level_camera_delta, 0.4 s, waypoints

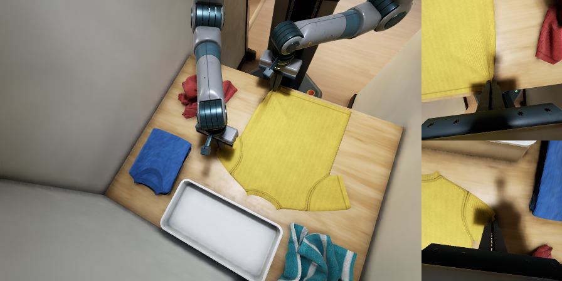R -61 789 256, 1 100 0, -89 1 46, 3. L 154 790 487, 0 100 0, -89 0 45, 3. Camera 812, -12 94 33, 99 12 0

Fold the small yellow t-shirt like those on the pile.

R460499521500500500499 L460499520500500500497
